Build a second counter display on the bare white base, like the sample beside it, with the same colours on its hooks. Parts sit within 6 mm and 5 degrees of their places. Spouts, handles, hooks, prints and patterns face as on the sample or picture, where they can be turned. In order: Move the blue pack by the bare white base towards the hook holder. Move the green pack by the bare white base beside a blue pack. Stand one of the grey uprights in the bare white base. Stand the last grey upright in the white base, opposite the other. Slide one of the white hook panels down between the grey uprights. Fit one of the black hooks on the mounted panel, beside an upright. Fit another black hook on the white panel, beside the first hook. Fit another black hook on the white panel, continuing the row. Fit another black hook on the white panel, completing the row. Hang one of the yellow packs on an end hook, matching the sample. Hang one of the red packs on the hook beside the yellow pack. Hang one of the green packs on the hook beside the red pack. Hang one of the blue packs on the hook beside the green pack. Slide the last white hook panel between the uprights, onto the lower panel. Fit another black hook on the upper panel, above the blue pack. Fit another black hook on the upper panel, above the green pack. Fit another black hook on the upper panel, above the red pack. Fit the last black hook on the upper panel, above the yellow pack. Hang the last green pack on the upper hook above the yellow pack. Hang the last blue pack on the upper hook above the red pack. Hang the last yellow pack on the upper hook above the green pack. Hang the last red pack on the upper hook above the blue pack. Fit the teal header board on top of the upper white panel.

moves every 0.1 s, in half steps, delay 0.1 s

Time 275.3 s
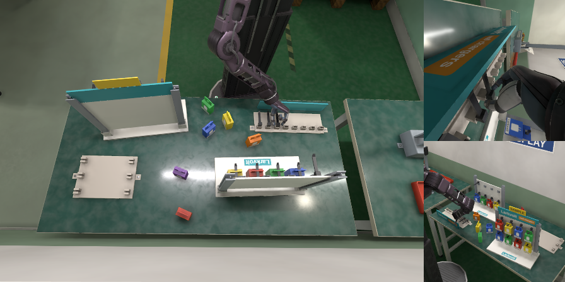C570 R584722353500573432600499498014t512520604i513558605m505536562r491534556l482533550e516640386

hold
Rt500505500i500497500
hold
Ri500497500
Rt500504500i500497500
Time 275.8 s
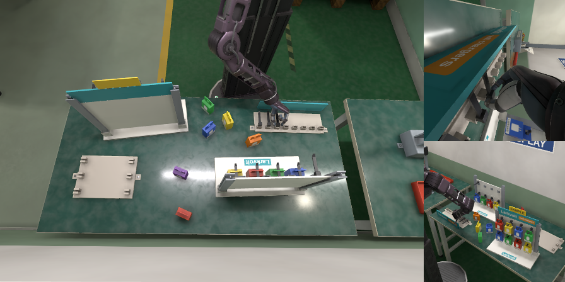C570 R584722353500573432600499498009t513524604i513556605m505536562r491534556l482533550e516640386

Rt500504500i500497500
Ri500497500
Rt500499500i500496500
Ri500498500
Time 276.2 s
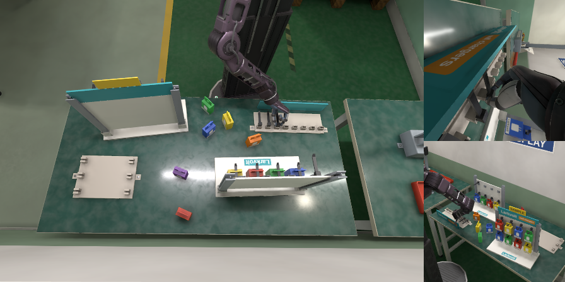C570 R584722353500573431600499498005t512527605i513554605m505536562r491534556l482533550e516640386

Rt501509497i501493498r500500499l500500499
Rt502519494i502486495m500500498r500500497l500500498
Rt503525490i504480491m500500497l501500498
Rl501500498
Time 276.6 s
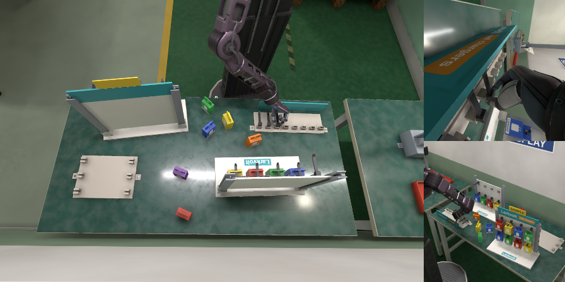C570 R584722353500573431600499498002t513529604i513552605m506536560r491534553l482533548e516640386

R502488501i504479491m500500497r500500498l501501498
R502468499m500500497r500500498e485482483
R500448494r500500498l500500498e476468471
R498436484m500500497r500500498l500500498e472460464
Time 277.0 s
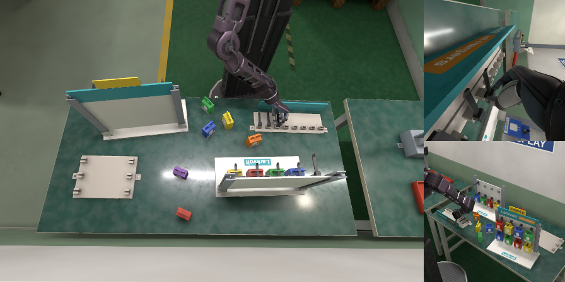C570 R584718353500573431600499498002t513529604i513551605m506536557r491534552l482534547e513637383

R494434469502500499500e471454462
R491436449m500500497r500500498l500500498
R487442435502498499500
R488444429
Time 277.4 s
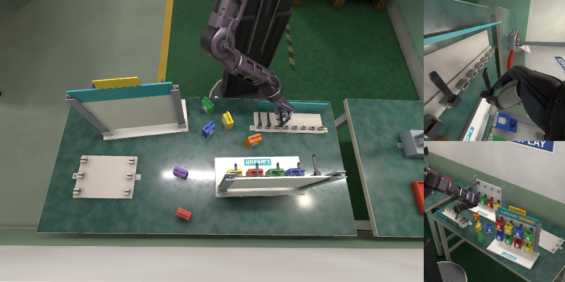C570 R583705345500573432600498498002t513529604i513552605m506537554r492534549l482534544e508628376

R486446429502498501500m500501499r500501498l500501499
R486446431
R486446431
R488444431502500499500
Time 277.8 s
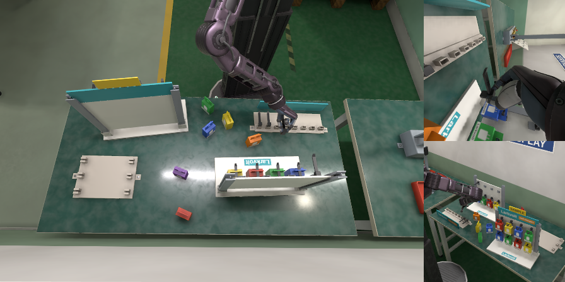C570 R580695331501574433600499499002t513529604i513552605m506537553r492535548l482534543e506618370

R486444431
R486444431502498501500
R486446431
R488446429
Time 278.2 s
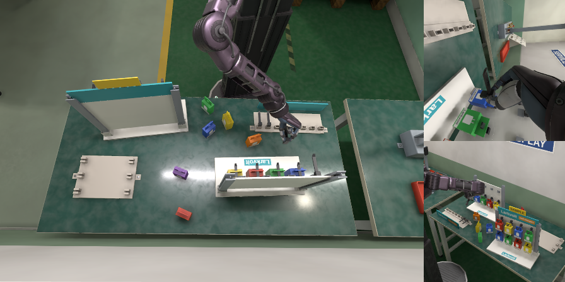C570 R577684317501575434600499500002t513529604i513552605m506537553r492535547l482535543e505607364

R488446431502500501500
R486444431
R487444433
R486444431502498499500
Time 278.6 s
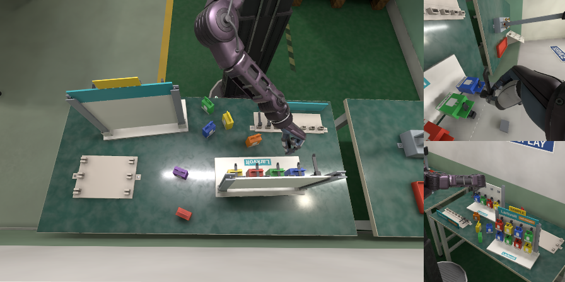C570 R574674303501576435600500500002t513529604i513552605m506537553r492535547l482535543e508596359

R486444431
R488444431502498501500
R489450441
R491458451
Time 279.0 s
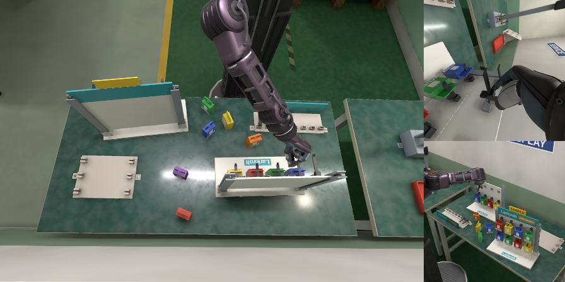C570 R571663290501577436600500502002t513529604i513552605m506537553r492535547l482535543e513588356

R494472469
R498486486
hold
hold
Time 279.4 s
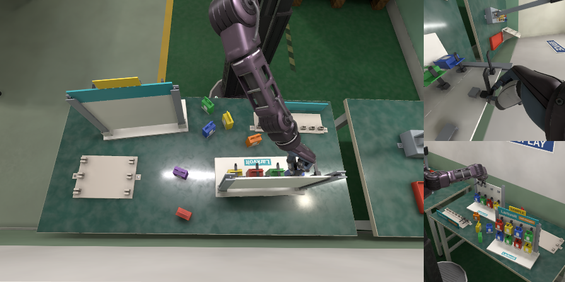C570 R569659284501577437600500502002t513529604i513552605m506537553r492535547l482535543e516586355

hold
hold
R501498504
R502498506
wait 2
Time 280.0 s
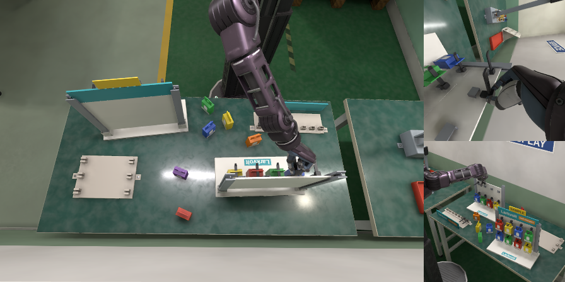C570 R569659284501577436600500502002t513529604i513552605m506537553r492535547l482535543e515586355

hold
R502500501501500498500
R501502502500498494500
R500504500500498492500
R498506499498498492500
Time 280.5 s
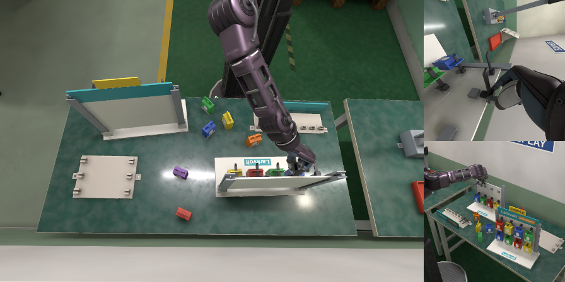C570 R569659284504577437600497503002t513529604i513552605m506537553r492535547l482535543e514588356

R500508500498498494500
R501510502
R502510501
R503510503
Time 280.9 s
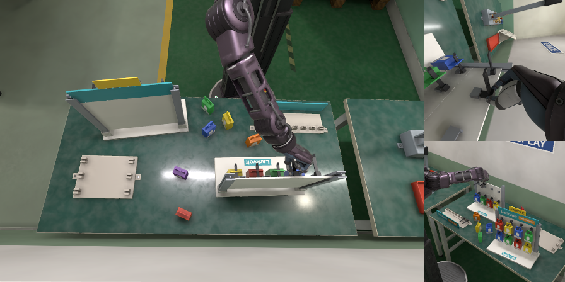C570 R569661283507577436600494503002t513529604i513552605m506537553r492535547l482535543e514592356

R501510504
R501510504
R501510502
R502510501
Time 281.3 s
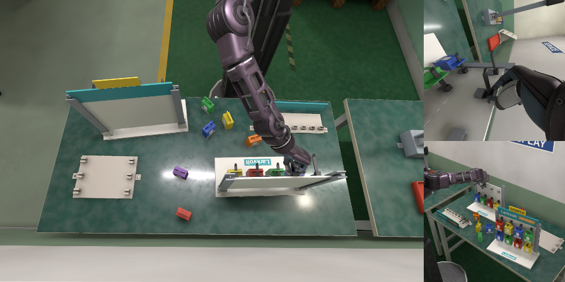C570 R569664284507577436600494503002t513529604i513552605m506537553r492535547l482535543e514594357

R502510501
R501510502
R501508504
hold
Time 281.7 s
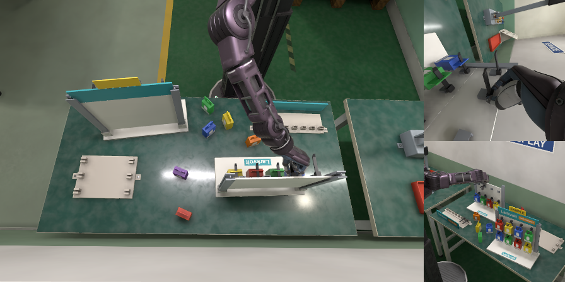C570 R569665284507577436600494503002t512529604i513552605m506537553r492535547l482535543e515596357

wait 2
Rt502516494i503483493r500501500
Rt501506498i501494498
Rt500499500i500501500r500499500
Rt500497500i500503500r500499500
Rt500495500i500505500
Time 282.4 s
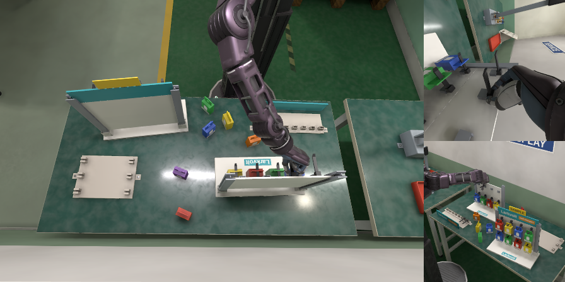C570 R569666284507577436600494503005t512528604i513554605m506537553r492534548l482535543e515596357

Rt501493500i500505500m500499504r500500503l500500501
Rm500500505r500499503l500499504
Ri499501500m500500505r500501504
R501494504m500500505r500500505l500499502
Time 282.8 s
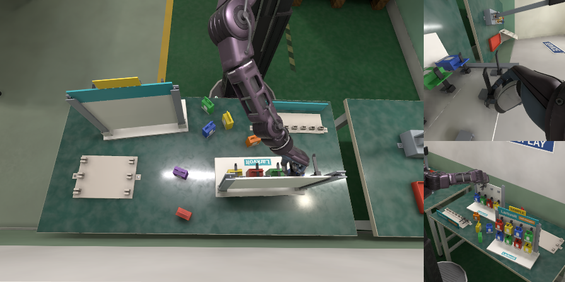C570 R569666284507577436600494503014t513521604i513559605m506537557r492534551l482534546e515596357

R500480516i500499500m499500504l500500501
R498466533m500499503r500499503l500500501
R497462559m500500502
R498470581r500500501l501500501
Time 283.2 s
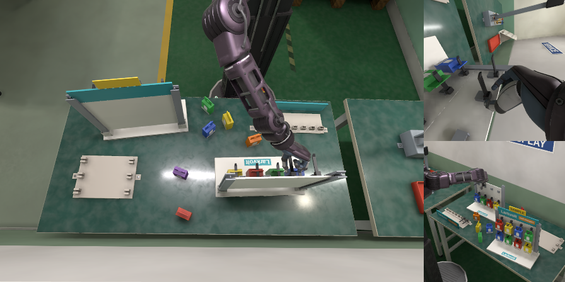C570 R569661289507577436600494503014t513521604i513558605m506536561r492534555l481534548e509590358

R503498598499502502500l501499503
R505526608
R510552609499502502500l500500501e461542527
R508566603l500500501e474556525
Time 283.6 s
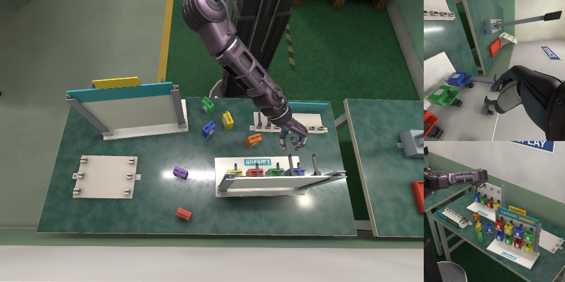C570 R569664309505576435600496502014t513521604i513558605m506537562r492534555l482533550e498591363

R510574594498502501500e482568527
R510580593
R511582588497502503500
R510586586
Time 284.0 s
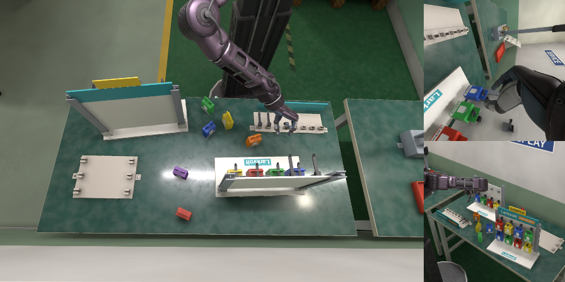C570 R571680327503575434600497501014t513521604i513558605m506537562r492534555l482533551e496605368

R510588586
R508588585499502502500
R510586584e515572542
R509586582497502503500e521570542
